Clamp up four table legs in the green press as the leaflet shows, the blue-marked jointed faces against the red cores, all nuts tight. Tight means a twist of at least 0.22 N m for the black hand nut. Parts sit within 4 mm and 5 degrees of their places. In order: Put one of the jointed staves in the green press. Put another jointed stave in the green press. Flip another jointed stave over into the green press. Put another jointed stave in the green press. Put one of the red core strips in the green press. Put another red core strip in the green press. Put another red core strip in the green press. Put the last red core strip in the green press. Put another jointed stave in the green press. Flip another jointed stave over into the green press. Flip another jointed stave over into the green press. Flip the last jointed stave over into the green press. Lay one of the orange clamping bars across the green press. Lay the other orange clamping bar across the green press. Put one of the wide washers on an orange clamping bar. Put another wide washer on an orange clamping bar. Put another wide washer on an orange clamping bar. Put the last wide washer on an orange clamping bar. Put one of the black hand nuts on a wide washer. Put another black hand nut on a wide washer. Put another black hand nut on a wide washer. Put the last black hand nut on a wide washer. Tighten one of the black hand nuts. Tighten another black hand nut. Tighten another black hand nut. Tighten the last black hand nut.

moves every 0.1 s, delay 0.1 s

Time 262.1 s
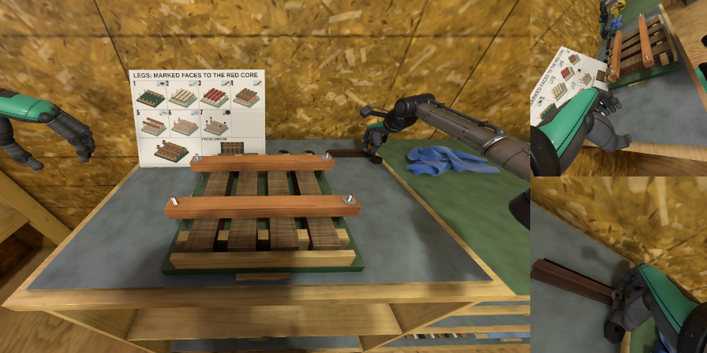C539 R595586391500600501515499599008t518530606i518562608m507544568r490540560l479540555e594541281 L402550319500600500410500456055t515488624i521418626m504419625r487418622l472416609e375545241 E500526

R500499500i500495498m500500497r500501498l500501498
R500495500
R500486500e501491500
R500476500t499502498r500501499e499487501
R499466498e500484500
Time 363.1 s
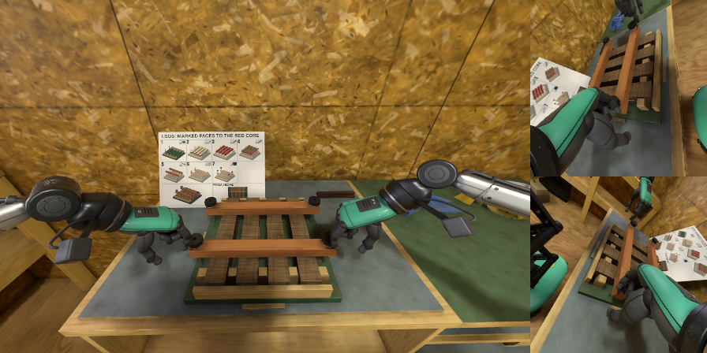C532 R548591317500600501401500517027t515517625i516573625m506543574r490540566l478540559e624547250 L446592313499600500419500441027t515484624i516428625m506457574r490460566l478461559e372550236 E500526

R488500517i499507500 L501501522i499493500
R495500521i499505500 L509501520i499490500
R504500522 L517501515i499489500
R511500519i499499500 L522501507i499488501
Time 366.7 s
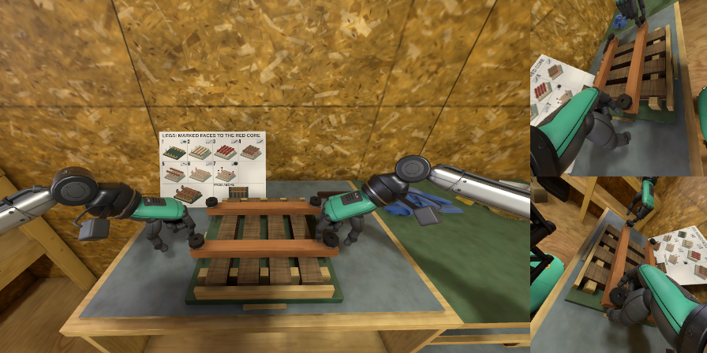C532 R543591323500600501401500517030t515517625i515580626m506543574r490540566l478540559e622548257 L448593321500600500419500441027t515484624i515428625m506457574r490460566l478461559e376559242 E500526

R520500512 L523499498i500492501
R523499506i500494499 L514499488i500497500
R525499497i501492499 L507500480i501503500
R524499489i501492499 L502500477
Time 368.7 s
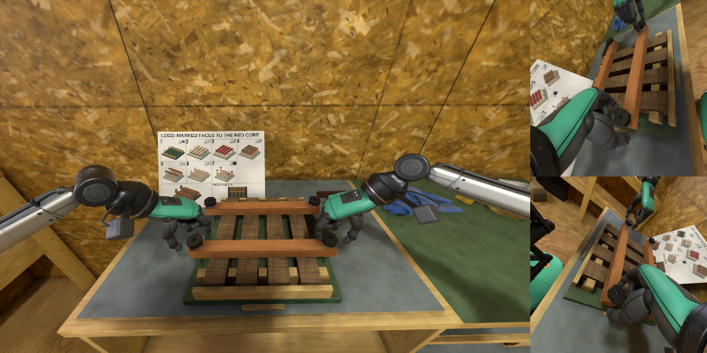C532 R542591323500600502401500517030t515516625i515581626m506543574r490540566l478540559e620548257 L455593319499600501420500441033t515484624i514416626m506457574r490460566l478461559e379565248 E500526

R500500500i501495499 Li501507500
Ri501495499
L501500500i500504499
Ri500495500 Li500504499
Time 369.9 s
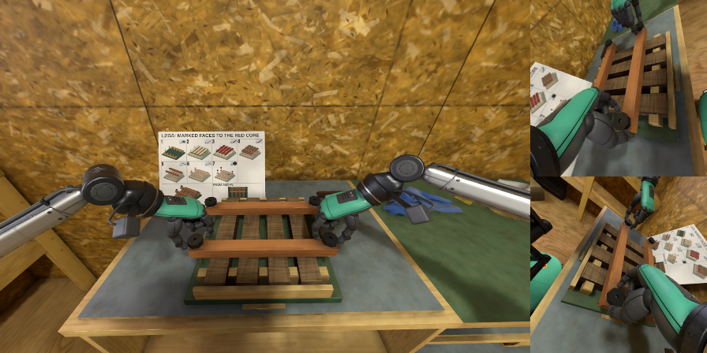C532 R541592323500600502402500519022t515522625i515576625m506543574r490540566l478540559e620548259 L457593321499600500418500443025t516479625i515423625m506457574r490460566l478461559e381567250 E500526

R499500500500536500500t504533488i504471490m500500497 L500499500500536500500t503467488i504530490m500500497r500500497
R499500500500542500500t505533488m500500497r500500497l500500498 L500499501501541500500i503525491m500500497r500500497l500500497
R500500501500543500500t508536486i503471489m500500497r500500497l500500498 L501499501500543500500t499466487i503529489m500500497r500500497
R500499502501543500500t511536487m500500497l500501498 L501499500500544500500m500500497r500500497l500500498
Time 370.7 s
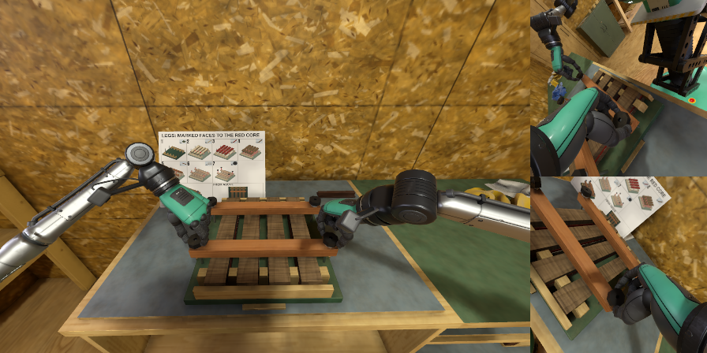C532 R540591323499600501463499593014t506526623i519568624m506543566r491540559l479541553e623546253 L457593321500600501411500546015t523473624i514430624m506457566r491460559l479460553e394572268 E500526

R501499502501522500500t519536486m500501498r499501498l500501498 L501499500500525500500t491469488m500499498r499499498l500499498e507482516
R501499501500516499500 L502499501500516500500t494468487i492522491r499499499
R501499502500512499500t521536486m500501499r499501499 L505498502500511500500t499470488i490516493e505492508
R501501501500495501500 L504500502500496500500i493515493m500499499r500498499e499502498
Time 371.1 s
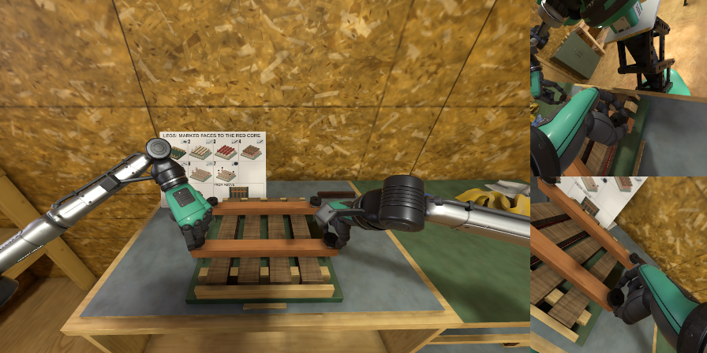C532 R541592324500600501488499599014t505527623i518568625m506544563r490541556l478542551e622546258 L456594320499600500429499570006t516468623i523440623m506456564r490459557l478458551e398567275 E500526

Rt523536485r500502499 Lt504468487i499523490
Li500524489
Li502523489
Lt497482491i502523489
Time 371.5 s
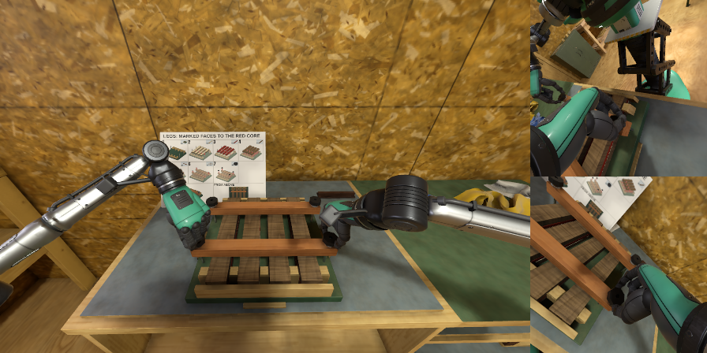C532 R541592324499600502481498598015t508528623i518570625m506545563r490543556l478542551e622546258 L455594319498600499426499567000t523452618i519444622m506455563r490457556l478458551e397568274 E500526

Rt521535485i502471489 L510498512501498499500t495488495i501520491m500500501r500500501l500500501
R501501503 L516497517t493506502i499506498m500501505r500502503l501501503e508493511
L518497519502497499500t490526506i496488502m500500506r500501505l501502507e508490512
Rt520535485i500470488 L517497519t489533506i495480502m500502508r500501505l500502505
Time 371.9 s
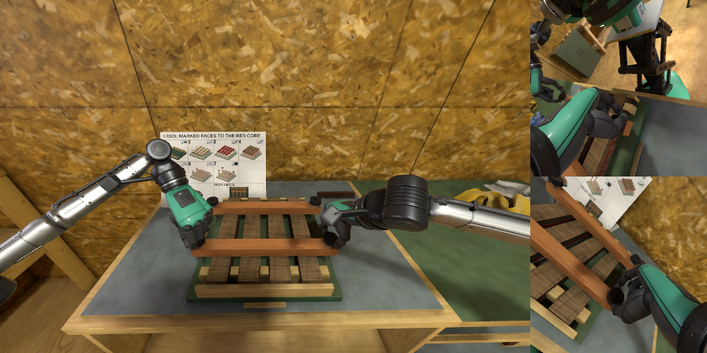C532 R542592324499600502482498598014t511528624i520571625m506545563r490543556l478542551e622546258 L456594321498600499426499567000t526453619i520444623m506456566r490458558l479459553e398567276 E500526

Rt519532485i501467487 L514498513501497498500t488535505i495475503m500501507
Ri501468488 L505499508501497499500t483534503i497487500r500500502l500500502
Rt516532485i505471490 L500500507501497499500t479534502i499497500r500500502
Rt512531486 Lt476534501i500501500r500500502l501500502
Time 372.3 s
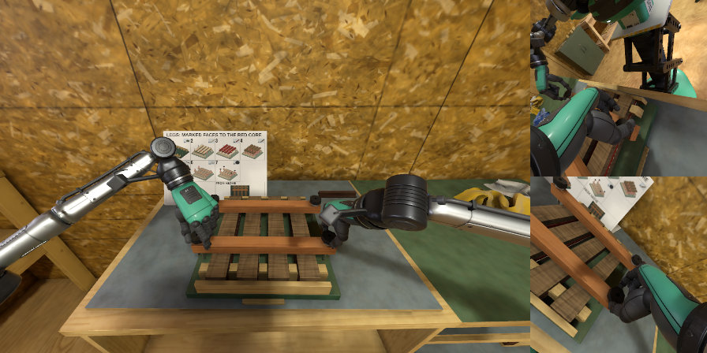C532 R541592324498600502481498598014t517529624i514573625m506545563r490543556l478542551e621546257 L459593322499600500423499564020t533474622i515421625m506457574r490459563l478461558e398565276 E500526

L501501505500499500500t478515497i500502500r500500502
Ri505470489 Lt496492501i500501500
L499499499500499500500t504485502r500501501
L499500499500498500500t507486502r500501501
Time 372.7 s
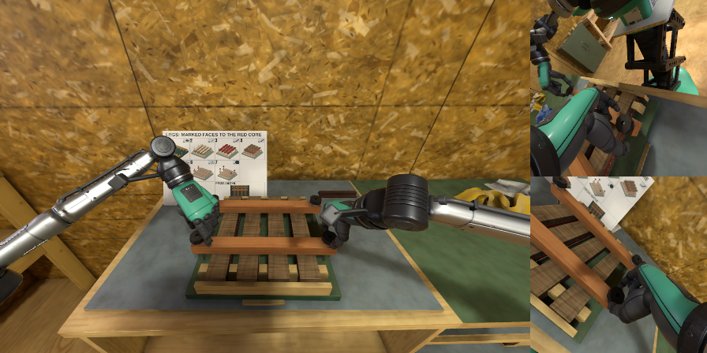C532 R541592324498600502481498598015t518528624i514572625m506545563r490543556l478542551e621546256 L459593323499600500422499562037t510491624i515422625m506457574r490459565l479461559e398565276 E500526

Lt504493500
Rt510532486 L500500500500498500500t502497500
L500500500500493499500
L499500499500483499500
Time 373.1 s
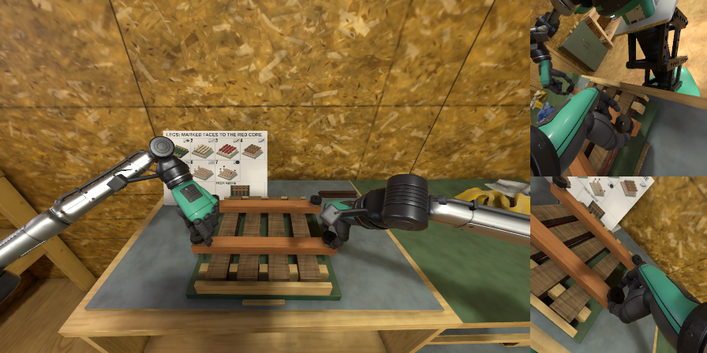C532 R541592324498600501481498598015t518528624i514571625m506545563r490543556l478542551e621546256 L459593323499600500420499560031t514485624i515422625m506457574r490460566l479461559e397565275 E500526

L499500499501474500500t501497500
L499499499501467500500t502497500
Rt508532487i505470490 L500500500501463499500
L500499500500461499500
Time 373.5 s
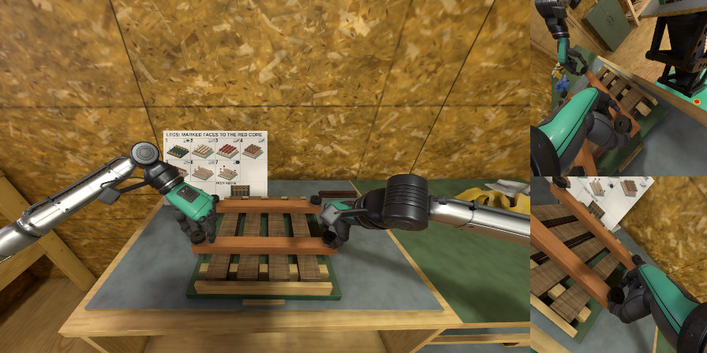C532 R541592324498600501481498598015t518528624i514571625m506545563r490543556l478542551e621546256 L459593323499600501403498525031t514485625i515422625m506457574r490460566l479461559e391565269 E500526

L500500499500461499500t502496499
L500499500501461499500
L500500500501461499500
L500500500501461499500t501498500
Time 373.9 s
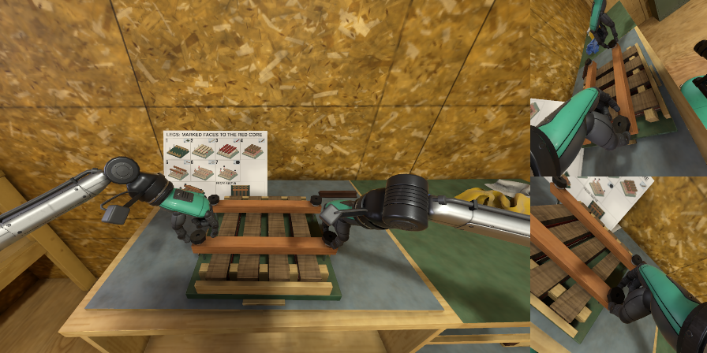C532 R541592324498600501481498598015t517528624i514572625m506545563r490543556l478542551e621546256 L459593324499600501405499470029t515483624i515422625m506457574r490460566l479461559e383563258 E500526

L500500499501469499500
hold
Rt507531487i505469489 L500500500500495500500t499501500
Lt499502500
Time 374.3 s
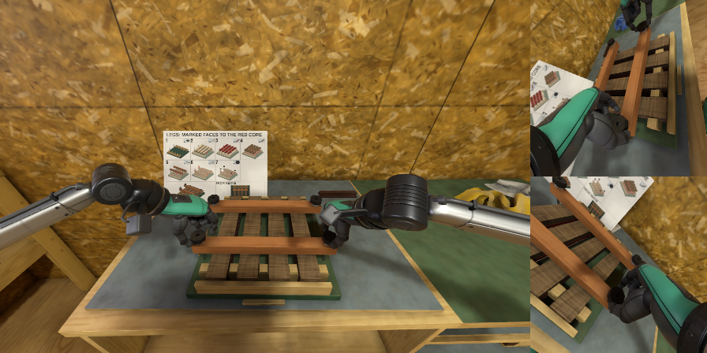C532 R541592324498600502482498598015t517528624i514572625m506545563r490543556l478542551e621546256 L459593323499600502420500440027t516481624i515422625m506457574r490460566l479461559e379560253 E500526

L500499500500500500500
hold
L497500497t499496500i500505500
L493501493
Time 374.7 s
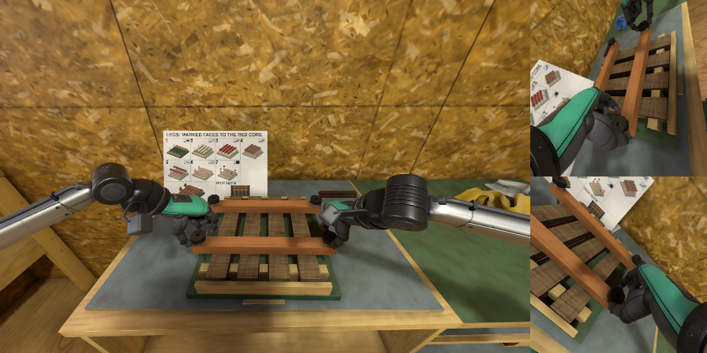C532 R541592324498600502482498598015t517528624i514571625m506545563r490543556l478542551e621546256 L459593323499600502421500439027t515482624i515424625m506457574r490460566l479461559e379560252 E500526

L492501492500501500500t500496500i500505500
L495500495t500497500i500505500
Lt500497501i500501500
Rt506531487 L499500499499501500500t500497500
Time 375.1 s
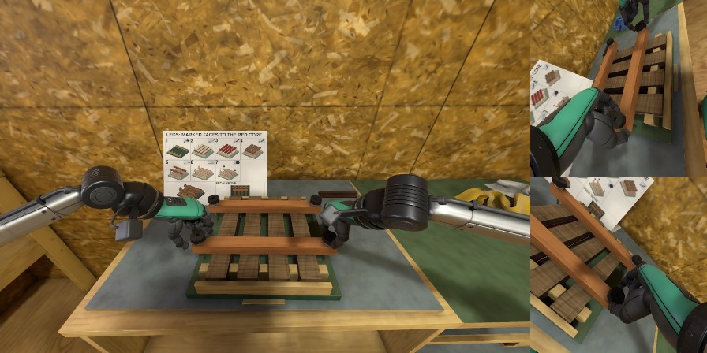C532 R541592324498600502482498598015t517528624i514572625m506545563r490543556l478542551e621546256 L457593321499600502420500440023t515478624i514424626m506457574r490460566l479461559e378559249 E500526

L499500499500504500500t500496500
L499500500500509500500t500495500
L499500500500513500500
L499500500500516500500t500496500i500502500
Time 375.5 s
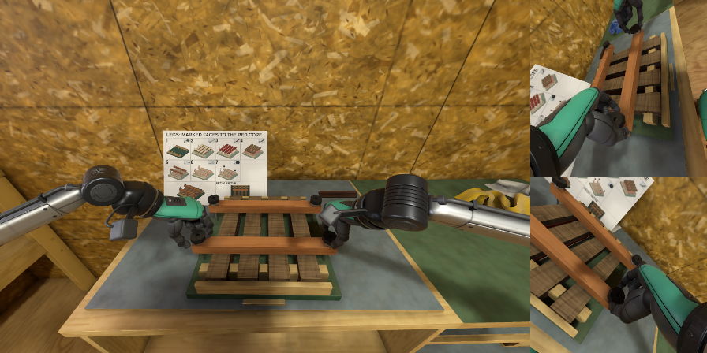C532 R541592324498600502482498598015t516528624i514572625m506545563r490543556l478542551e621546256 L457593321499600502415500447018t515473624i515424626m506457574r490460566l479461559e378559250 E500526

L499500500500517500500t500496500
L500500499500517500500t500496500
Rt506531487i506468488 L500499500500517500500t500497500
L500499500500517500500t500496500
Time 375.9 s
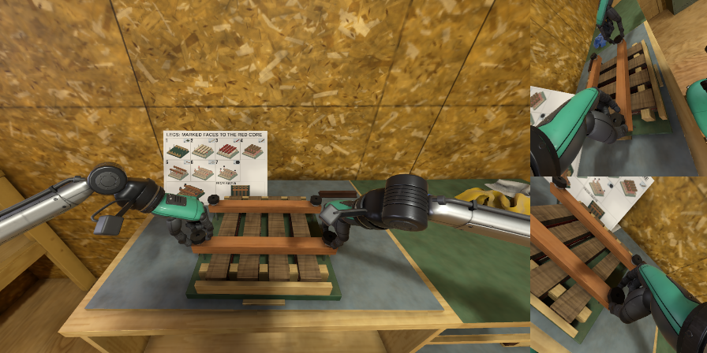C532 R541592324498600501482498598015t516528624i514572625m506545563r490543556l478542551e621546256 L457593321500600502405500468014t515469625i515424626m506457574r490460566l479461559e380561253 E500526

L500500500500517500500t500495498i501508498
Rt503531488i500467487 L499500500500517500500t501483494i503520495m500500498r500500498l500500498
L499500501500517500500t502471487i504530490m500500497r500500497
L500499501500516500500t503468485i504528489m500500497r500500497l501500497
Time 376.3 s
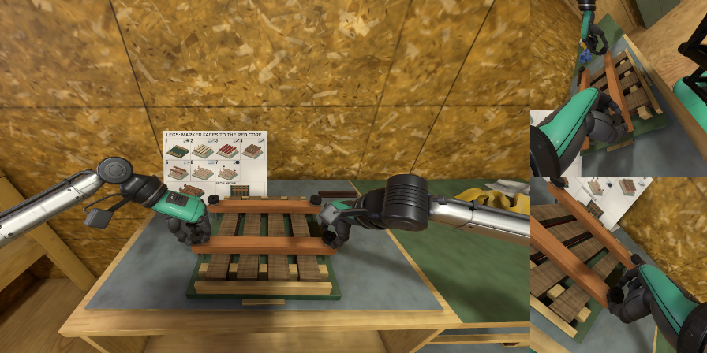C532 R541592324498600502482498598015t516528624i514571625m506545563r490543556l478542551e621546256 L457593321500600502400500492005t517465623i516434624m506457573r490460565l479461558e382563257 E500526

Ri506469488 L500499502500516501500t500472487i504528489m500500497r500500497
L499499502500516501500t497478490i504527489m500500497r500500497l501499498
L499499504500517500500t497483491i502519491m500500497r500500497l500500498
L499500503500517500500t497483491i502521490m500500497r500500497l500500498
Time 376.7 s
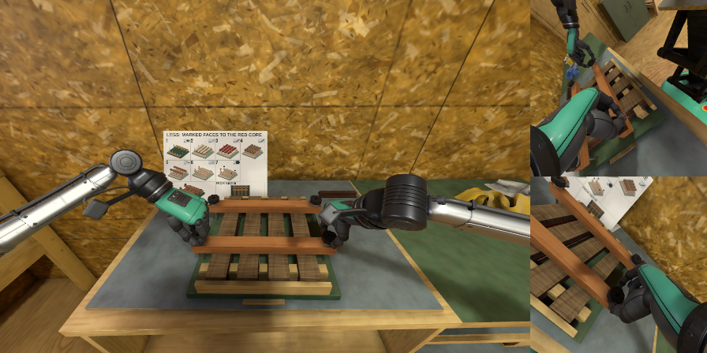C532 R541592324498600502482498598015t517528624i518572625m506545563r490543556l478542551e621546257 L457593320500600501402500519000t523450619i518444622m506457568r490460560l479460555e387566263 E500526

Ri502467488 L499500503500516500500t492511506i498494503m500500506r500500506l500501505
L499500503501516500500t492510506i498495503
L498500503501516501500t492508505i498492502
L498501504500516501500t493507503i500501500
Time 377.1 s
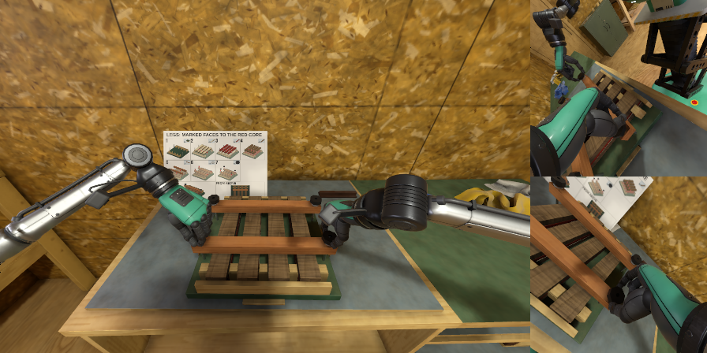C532 R541592324498600502482498598015t516528624i516572625m506545563r490543556l478542551e621546257 L457593320501600502408500539000t523450621i515438625m506457573r490460566l479461559e390567267 E500526

L498502504500516501500t495495497i503516494m500500498r500499498l500499498
L499502504500514500500t496484491i505528488m500500497r500500497l500500497e508497511
L499501503t497480488i506530485m500500497r500500497l501500497e504497506
Li505528486m500500497r500500497l501500497
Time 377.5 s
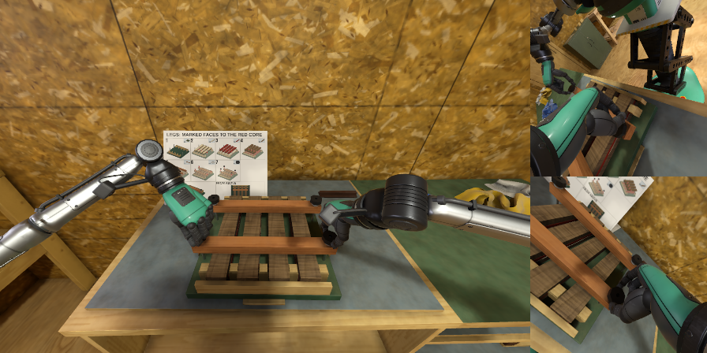C532 R541592324498600502482498598015t516528624i515572625m506545563r490543556l478542551e621546257 L457593320501600501418500557000t524447619i517443624m506457572r490460564l479461558e394566271 E500526

Lt491511505i499493502m500500503r500500503l500500502
R500500500 L499500500500500500500t492506502i500502499m500500503r500500503
Lt494493496i503516493m500499500r499500500l500500501
Lt497481488i506530485m500500497r500500497l500500497
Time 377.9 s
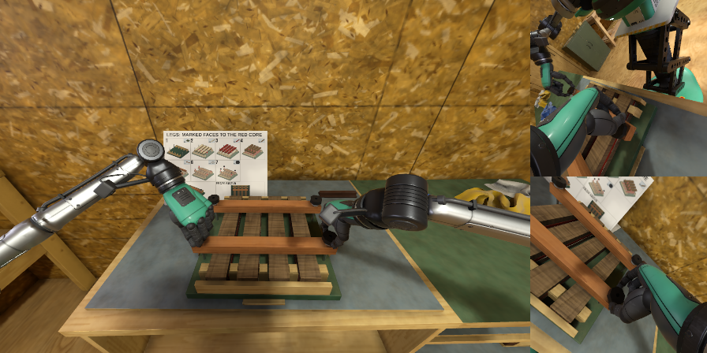C532 R541592324498600502482498598015t516528624i515572625m506545563r490543556l478542551e621546257 L457593320501600501419501558000t523448620i516441624m506457573r491460565l479461559e394566272 E500526

R499500500 Lt497480488i506529485m500500497r500500497l501500497
L500500501m500500497r500500497l501499498
L500498501t496483490i505525487l500500498
L499495501t493498498i502512494m500500501r500500501l500500501
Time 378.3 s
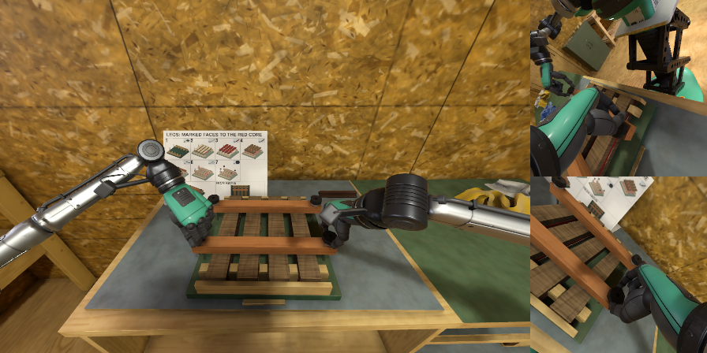C532 R541592324498600501482498598015t516528624i515572625m506545563r490543556l478542551e621546257 L457593320501600501419500558000t524446619i516444623m507456569r490460561l479460555e394566272 E500526

L499491501500499500500t491523505i499491501m500501503r500500503l500500503
L499489501500498500500t491535505i499480502m500500505r500500504
L500490501500495500500t492534505i499480502m500501503r500499503l500500503
L500494502500489500500t493526502m500500502r500500502
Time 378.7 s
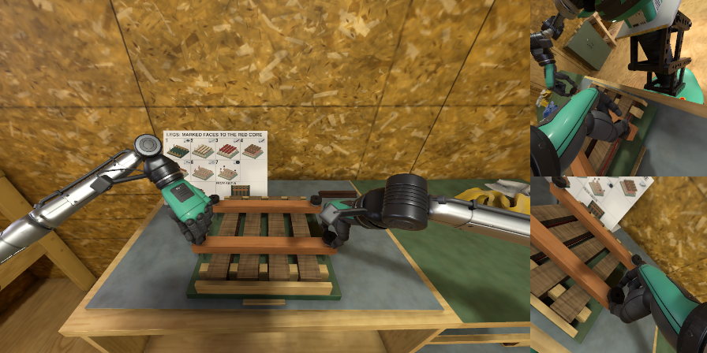C532 R541592324498600501482498598015t516528624i515572625m506545563r490543556l478542551e621546257 L457589320501600501418500557012t518470624i515430625m507457573r490460564l479460558e394565272 E500526

L500497502500485500500t498509500
Rt504531488 L500499502500482500500t499502500
L500499502500481500500t500499500
L500499502500481500500
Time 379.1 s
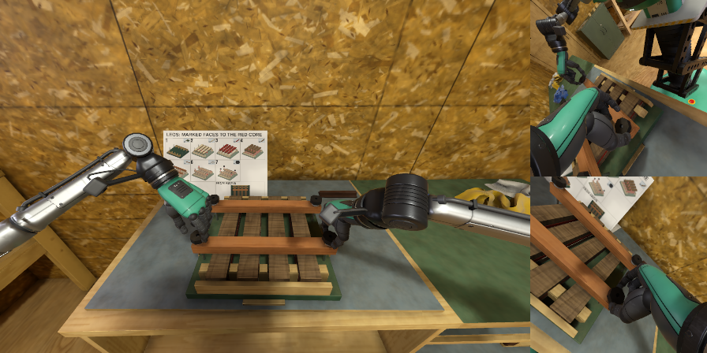C532 R541592324498600501482498598015t516528624i515571625m506545563r490543556l478542551e621546256 L457588321501600501407500538030t515485625i515423625m507457574r490460566l479461559e391565269 E500526

L500499502500482500500
L500499502500482499500
L501500502500482499500
L500500502499481500500
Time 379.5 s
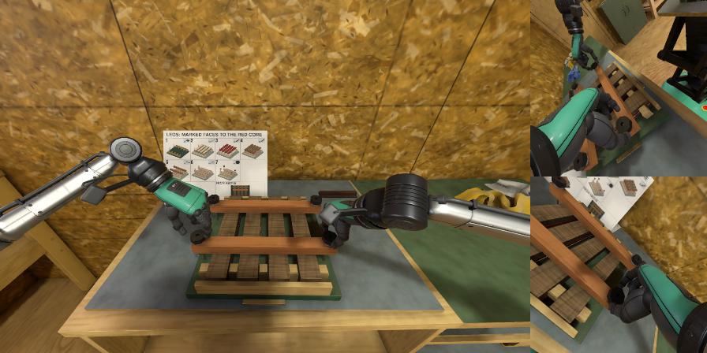C532 R541592324498600501482498598015t516528624i515571625m506545563r490543556l478542551e621546256 L458588322501600501400501509030t515484625i515423625m507457574r490460566l479461559e387564263 E500526

L500499503500481500500
L500499503500482500500
L500499502500482500500
L500499502500482500500e492492490
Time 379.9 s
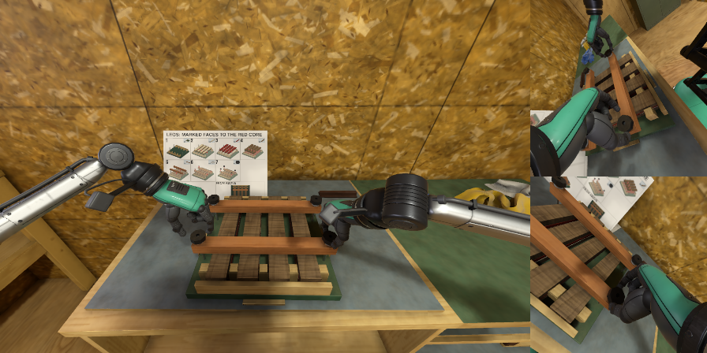C532 R541592324498600501482498598015t516528624i515571625m506545563r490543556l478542551e621546256 L458588323500600500401500486030t515484625i515423625m507457574r490460566l479461559e384563260 E500526

L500499502500482500500
L501499502500483500500
L501500502500485500500
L500499501500489500500
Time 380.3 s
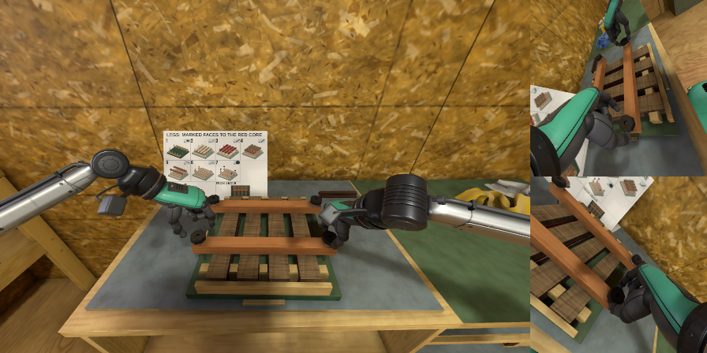C532 R541592324498600501482498598015t516528624i515571625m506545563r490543556l478542551e621546257 L458588324500600500408500462030t515484625i515423625m507457574r490460566l479461559e382561257 E500526

L499499501500493500500
hold
Rt503531488 L500500500
hold
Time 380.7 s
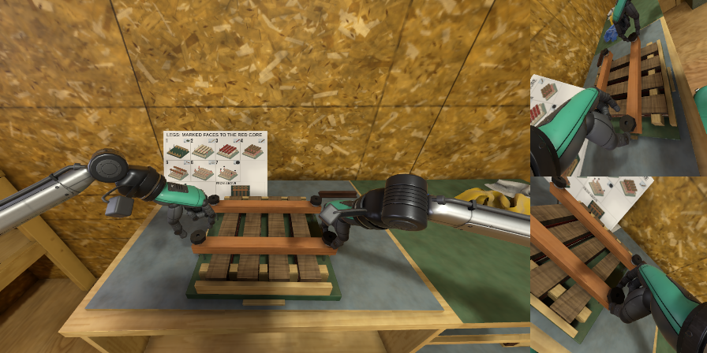C532 R541592324498600501482498598015t515528624i515571625m506545563r490543556l478542551e621546257 L458588325500600500411500454030t515484625i515423625m507457574r490460566l479461559e381560256 E500526

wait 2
L500501500500503500500
L500502500500507500500
L500503499500512500500
L499503499500515500500
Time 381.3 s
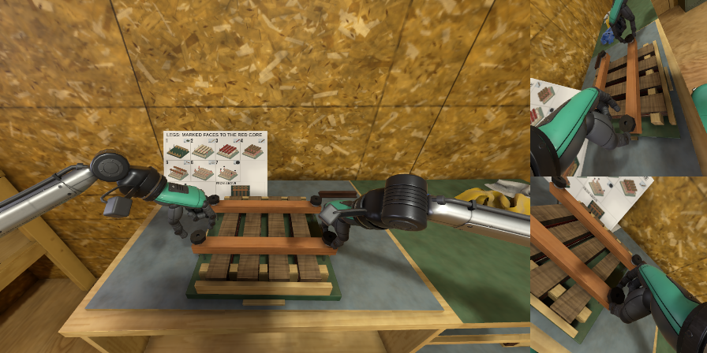C532 R541592324498600501482498598015t515528624i515571625m506545563r490543556l478542551e621546257 L458588325500600500408500460030t515484625i515423625m507457574r490460566l479461559e381561256 E500526

L499506499500513500500
L500509499500508500500
L500511499
L500509500500501500500
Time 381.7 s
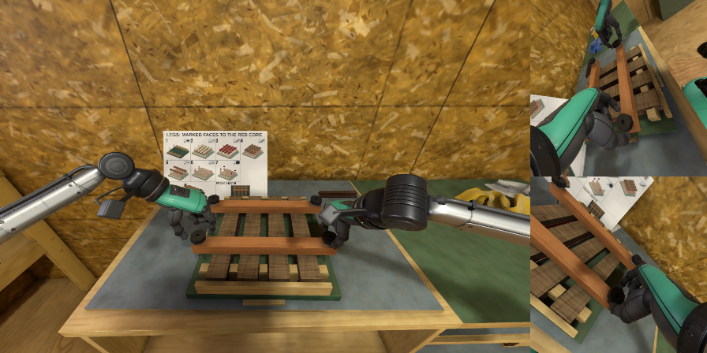C532 R541592324498600501482498598015t515528624i515571625m506545563r490543556l478542551e621546257 L458591324500600500403500474030t515484625i515423625m507457574r490460566l479461559e383562258 E500526

L499505500
L500502500
hold
hold
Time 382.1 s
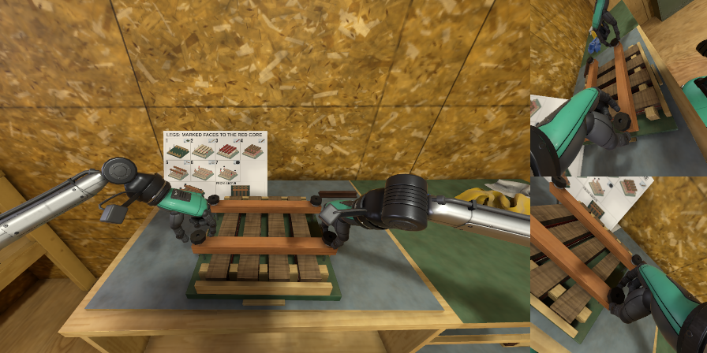C532 R541592324498600501482498598015t515528624i515571625m506545563r490543556l478542551e621546257 L458593324500600500403500475030t515484625i515423625m507457574r490460566l479461559e383563258 E500526

Lt500497500i500503500
Lt500495500i500505500
L499499500500501500500t500495500i500505500
Lt500495500i500505500
L500499500500501500500t500495500i500505500
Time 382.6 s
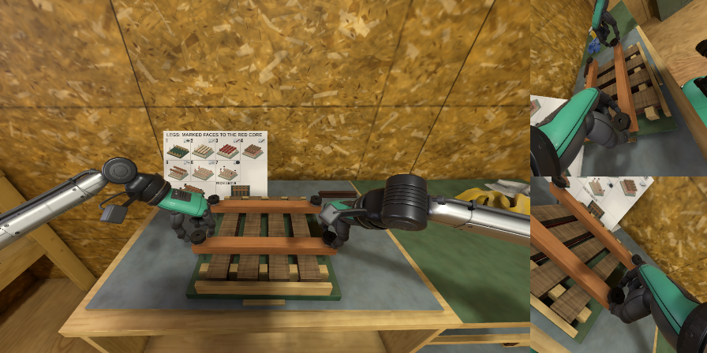C532 R541592324498600501482498598015t515528624i515571625m506545563r490543556l478542551e621546257 L458593324500600500403500476022t515479625i515428625m507457574r490460566l479461559e383563258 E500526

L500500500500502500500t500495500i500505500
L500500500500504500500t500499500i500501500
L500500500500507500500t501487497i502513497m500500499r500500499l500500499
L500500500500508500500t502474492i504525492m500500497r500500497l500500497
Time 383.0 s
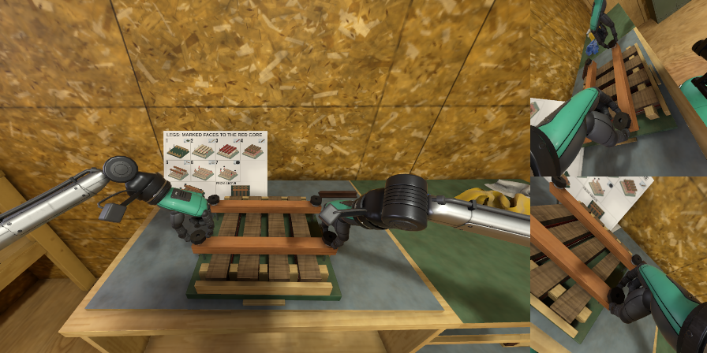C532 R541592324498600501482498598015t515528624i515571625m506545563r490543556l478542551e621546257 L458593324500600500402500479019t515478625i515430626m507457574r490460566l479461559e383564258 E500526

L500500499500508500500t503464486i505533486m500500497l501500497
L501499499500508500500t502466487i505533486m500500497r500500497
L501499499500509500500t501465486i505534485m500500497r500500497l501499498
L501499499500509500500m500500497l500500498
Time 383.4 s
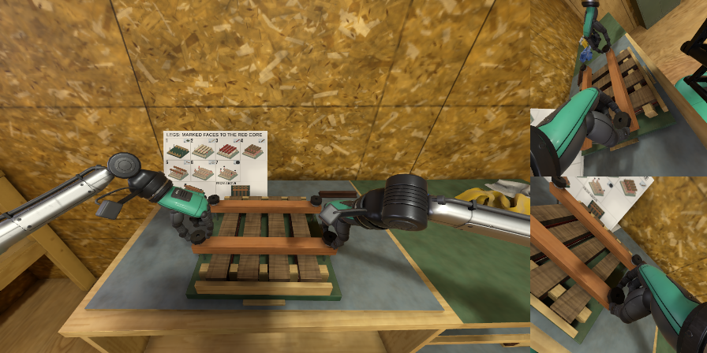C532 R541592324498600501482499598015t515528624i515571625m506545563r490543556l478542551e621546256 L458593324500600500400500491016t518475624i515432625m507457570r491460562l479461556e385564260 E500526

L501499499500509500500m500500497r500500497l500500498
L501499499500509500500t498466486m500500497l500500498
Rt502531488i505467487 L501499498500509500500m500500497r500499497l500499498
L501499498500507500500
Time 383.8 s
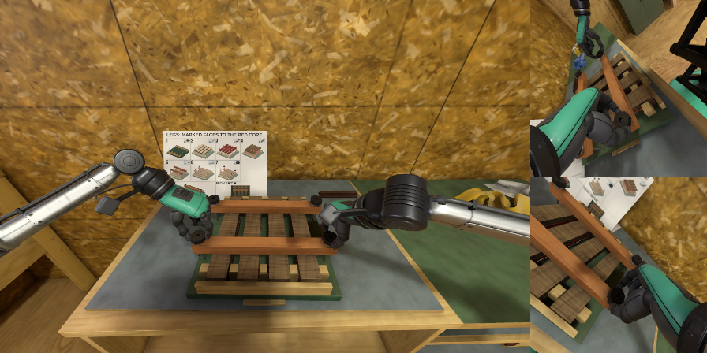C532 R541592324498600501482499598015t515528624i515571625m506545563r490543556l478542551e621546256 L458593325500600501400500502016t520475624i514432625m507457566r491460559l479460553e387565262 E500526

L501499498500505500500t495466486m500499498r499499498l500499498
L501499498500505500500
hold
L500499499500499500500t493466487i506535485m500499499r500498499l500499499
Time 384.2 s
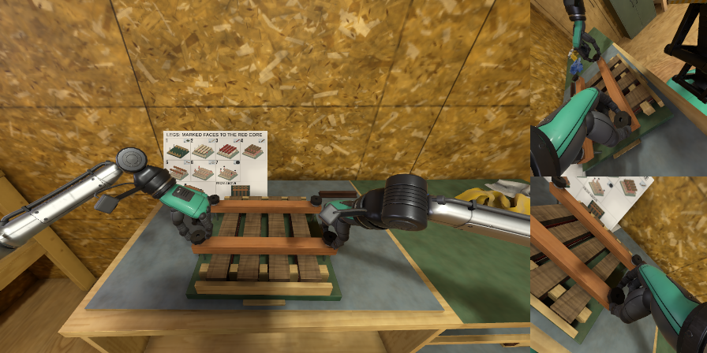C532 R541592324498600501482499598015t515528624i515571625m506545563r490543556l478542551e621546256 L458593325500600501400500508016t521475624i514432625m507456564r490459557l478459551e388566264 E500526

R500499499
hold
Lt492466487
hold
Rt501521493i503478493 Lt496478493i504524492
Rt500505499i501495499 Lt498494499i501506499
Rt500499500i500501500 Lt500501500i500499500
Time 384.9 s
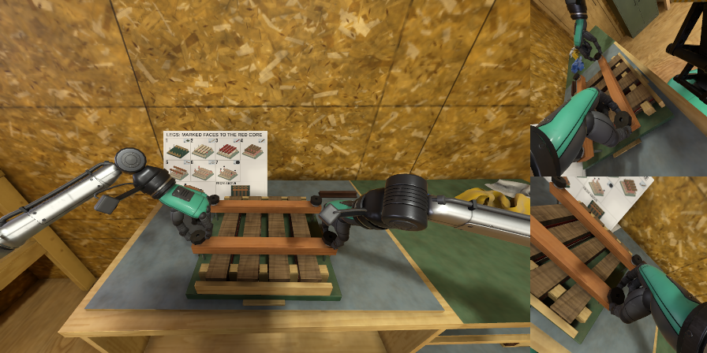C532 R541592323498600501482499598016t515527624i515571625m506545563r490543556l478542551e621546256 L458593325500600501400500506017t522475624i515431625m507455563r490457556l478458551e387565263 E500526

Rt500499500i500501500 Lt499501500i500499500
Rt500498500i500501500 Lt499502500i500499500
Rt500498500i500501500 Lt500502500i501498500
R500500500t500491500i500506500m500499503r500499502l500499501 L500500500t498507500i500494500m500501503r500501502l500501501
Rt500491500i500507500m500500506r500496503l501497503 Lt496507500i500492500m500501507r500503503l501503503
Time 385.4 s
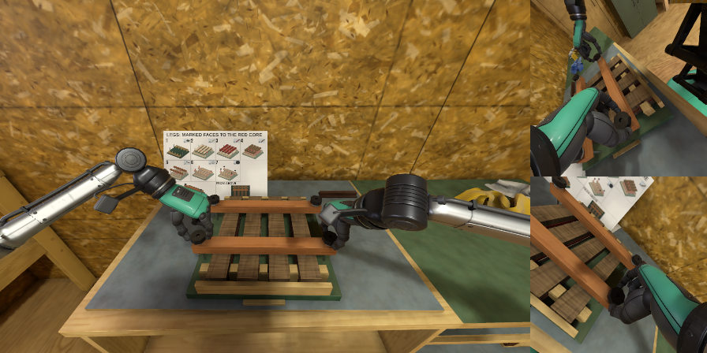C532 R541592324498600501482498598020t515525624i515575625m506545563r490543556l478542551e621546257 L458593325500600501400500507022t521478625i515428626m507455563r490457556l478458551e387566264 E500526

Ri500504500m500500506r500499505l500499504 Lt495505500i500496500m500502507r500502506l500501504
Ri500499500m500500506r500499504l500499503 Lt496501500m499500506r500501504l500501503
R500497500i500497500m500499505r500501505l500501504 L500497500m499500504r500500503l501501505
R500489500l501499504 L500489500m500500503r500500502
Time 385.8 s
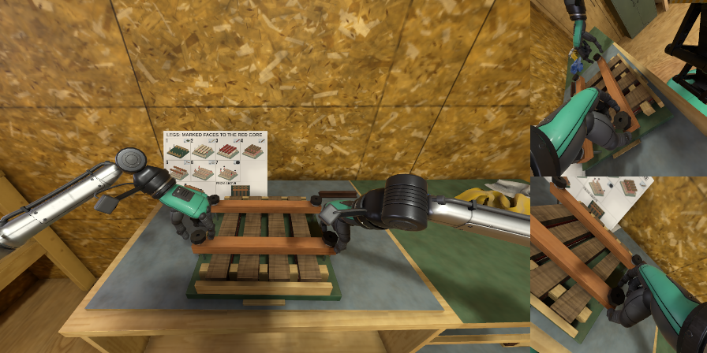C532 R541592324498600501482498598031t514516624i515580625m506544570r490541561l478540555e621546257 L458593325500600501400500507030t517484625i515422626m507457571r490460561l478460554e387566264 E500526

R504481499500498500500m500500502r500500503 L495480499500498500500m500500502r500500502l501500504
R514478497500492500500l501499502 L482476496500493500500t499500500r500500502l500500502
R523480494500486500500t500501500r500500501l500500501 L468476492500487500500r500500502
R529484493500482500500r500499501 L457479489500483500500r500500502
